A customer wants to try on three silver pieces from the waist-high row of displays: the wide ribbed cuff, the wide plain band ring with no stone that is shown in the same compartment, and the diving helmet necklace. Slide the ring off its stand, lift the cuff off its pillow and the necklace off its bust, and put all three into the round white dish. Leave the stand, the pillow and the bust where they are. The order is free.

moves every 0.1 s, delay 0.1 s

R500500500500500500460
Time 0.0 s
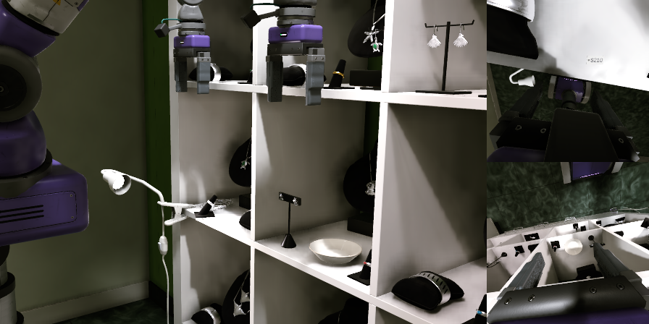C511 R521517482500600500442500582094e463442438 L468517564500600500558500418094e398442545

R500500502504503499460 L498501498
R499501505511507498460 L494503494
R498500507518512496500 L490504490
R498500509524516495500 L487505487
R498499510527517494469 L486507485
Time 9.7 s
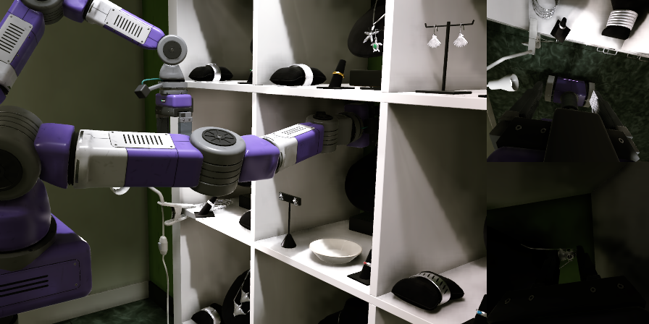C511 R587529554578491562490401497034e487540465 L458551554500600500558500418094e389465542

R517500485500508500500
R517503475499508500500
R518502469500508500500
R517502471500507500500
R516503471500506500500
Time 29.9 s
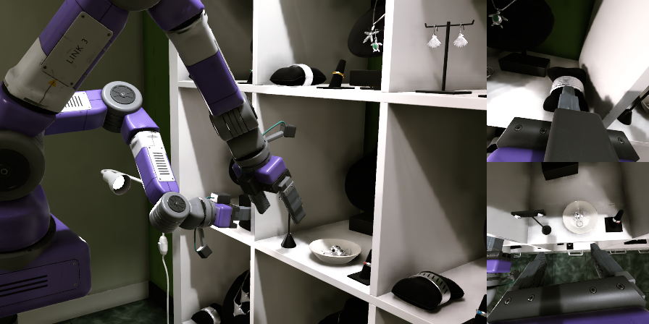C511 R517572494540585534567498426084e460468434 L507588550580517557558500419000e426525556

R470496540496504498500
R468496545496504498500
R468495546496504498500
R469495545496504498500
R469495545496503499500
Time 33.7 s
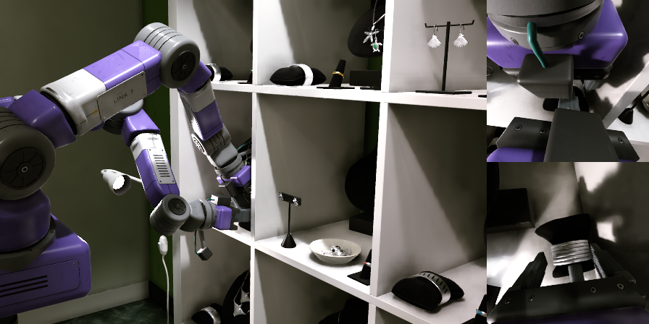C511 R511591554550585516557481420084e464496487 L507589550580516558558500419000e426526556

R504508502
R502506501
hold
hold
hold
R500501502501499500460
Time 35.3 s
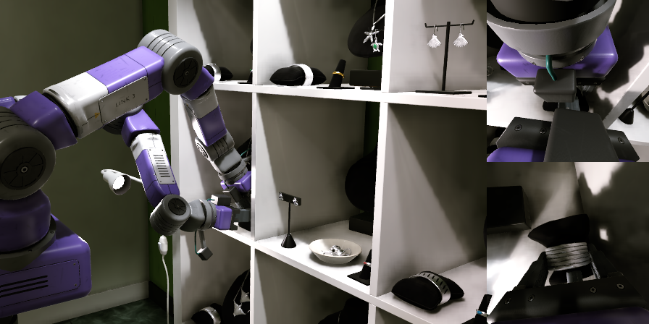C511 R513594554551585516558480421073e465499488 L507589550580516558558500419000e426526556

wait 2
R498498502 L500506500
R497495502
R498490501 L500507500
R497487501 L499507499
R497486500 L500508499
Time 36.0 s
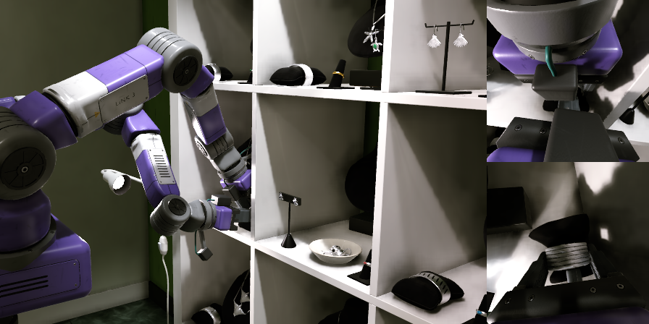C511 R512592554550585516558481421073e465498487 L507590550580516558559500419000e426527556

R496485500
R495483499 L500508499
R494481499 L500508500
R493481498 L501508500
R491483498
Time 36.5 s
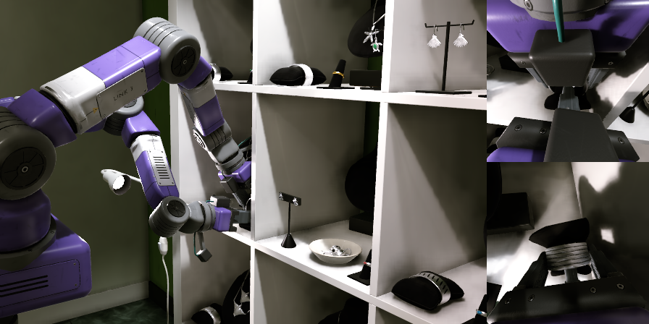C511 R511587553550585516558481421073e464494485 L507590550580516558559500419000e426527556

R490485498
R490488496
R492491496
R495494496
R498496498
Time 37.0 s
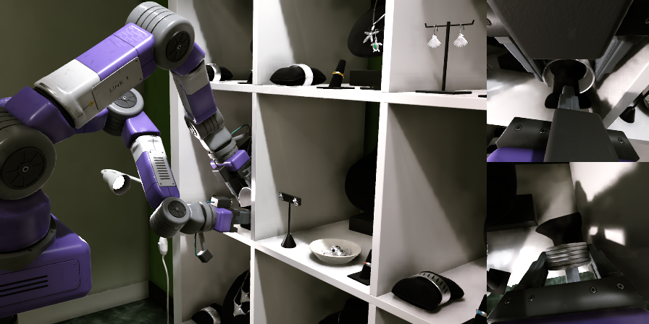C511 R506580551550585516558481421073e462488482 L507590550580516558558500419000e426527556

hold
hold
R495491500
R488480499
R479473496
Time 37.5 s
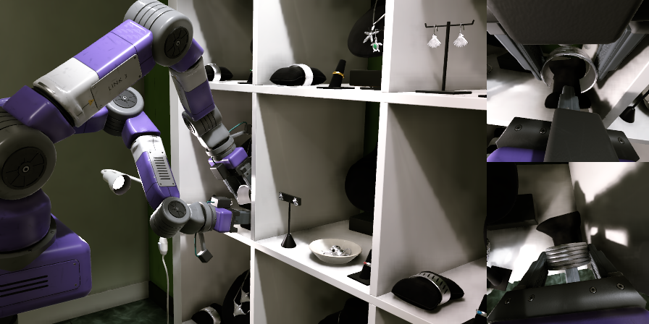C511 R505578550550585516558481421073e461486480 L507591550580516557558500419000e426527556

R472473490501500501500
R465478481502501502500 L499504500
R463485472502502502500 L499501500
R477491466502501502500 L499499500
R496495461502500502500 L499497500
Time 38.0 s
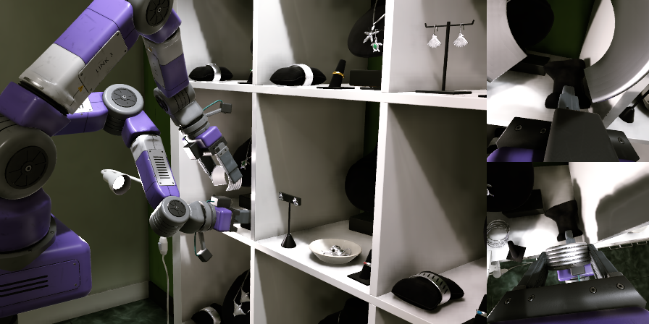C511 R488565542549585518557484419073e454472470 L507590550580516557558500419000e426527556

R517500456502500502500 L499496499
R530502454501501502500 L498495499
R535503454501501502500 L493494497
R535503454502500501500 L488493495
R535503453502500501500 L481493491
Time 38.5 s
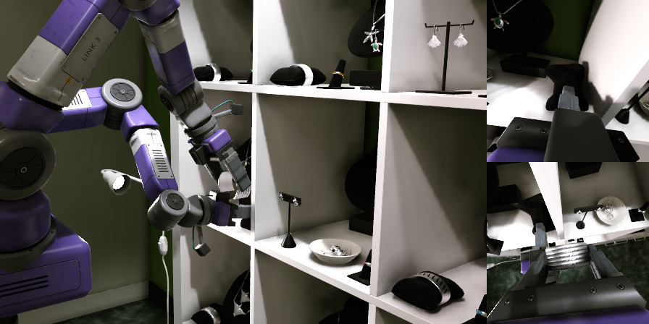C511 R497565518546586521557489419073e454466452 L506587549580518557558500419000e425523557

R535503453501500501500 L475493489
R535503454501500501500 L469494489
R535503456502500501500 L466495490e495498506
R535505465 L469497492
R535507478501500500500 L476498495
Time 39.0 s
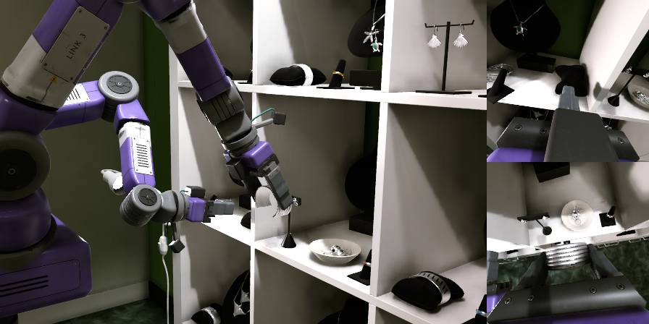C511 R516567493544587524557493418073e456465436 L491583543580518557558500419000e423520559

R535512496 L487499498
R534515512
R534518522500500500500
R533519527
R527518524
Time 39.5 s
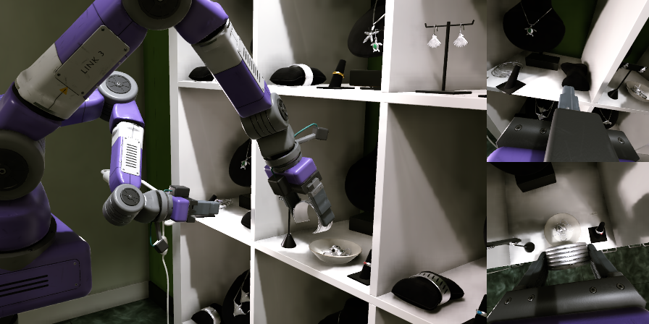C511 R536574492543587525558494418073e468476438 L484583542580518557558500419000e423519560

R519517518
R512516513
R507516509
R504516506
R503515505
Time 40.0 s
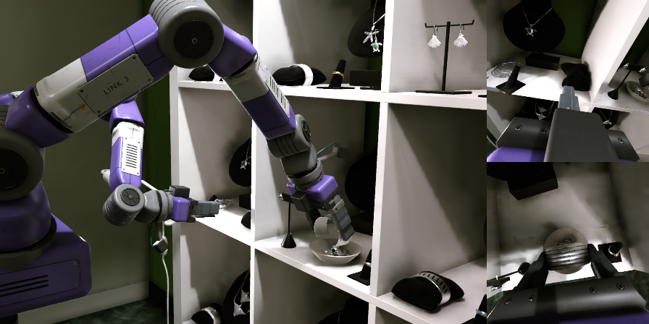C511 R546585501543587525558494418073e478488445 L484583542580518557558500419000e423519559

R502512504
R501510503
R501505501
hold
hold
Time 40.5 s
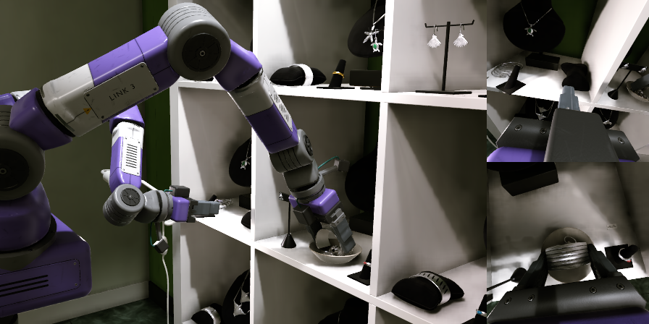C511 R547591503544586525558494418073e480492449 L484583542580518557558500419000e423519559

R500500500500500500510
R500500500500500500509
hold
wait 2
R500501500
hold
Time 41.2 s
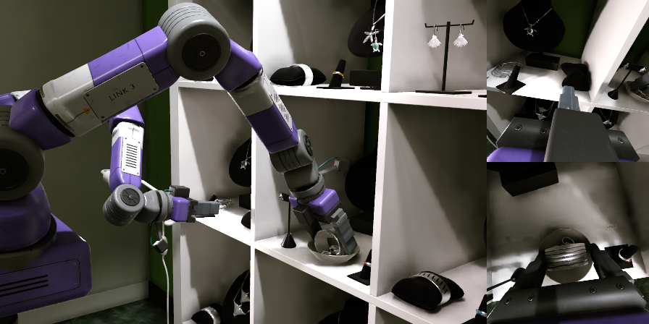C511 R547591503544586525558495418082e480492448 L484583542580518557558500419000e423519559

hold
R497495498 L500500500500500500540
R494488496 L500500500500500500540
R491481495 L500500500500500500540
R488478493 L500500500500500500540
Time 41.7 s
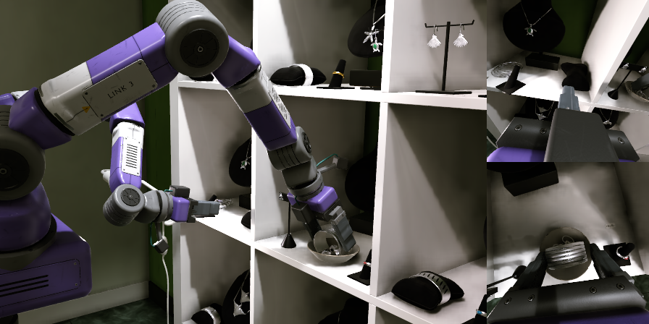C511 R546588502544586525558495418082e479489447 L484583542580518557558500419000e423520559

R484474486 L500500500500500500540
R480471479 L500500500500500500540
R475467472 L499500499500500500540
R472466468 L500500500500500500539
R475471471 L500500500
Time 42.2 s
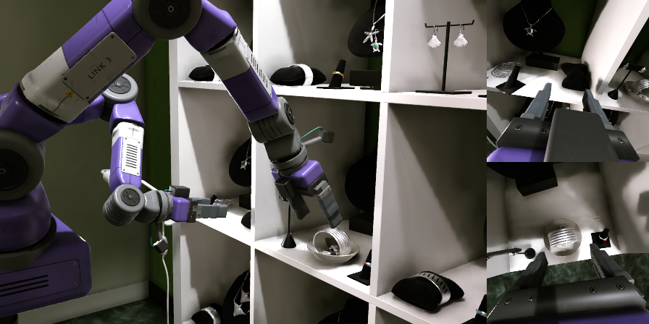C511 R536573493544586525558494418082e468475437 L484583542580518557558500419069e423520559

R481478478
R490489488
R497497496
hold
hold
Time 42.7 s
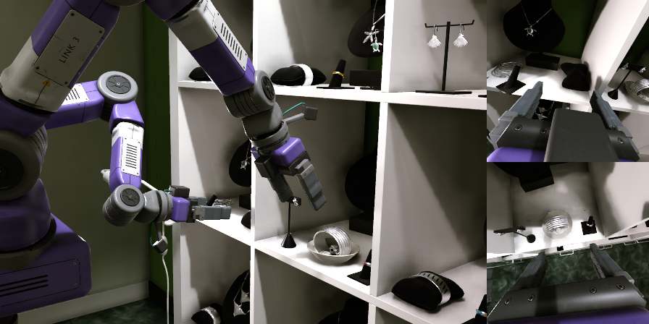C511 R527563483544586525558494418082e457467428 L484583542580518557558500419094e423520559

hold
hold
hold
hold
hold
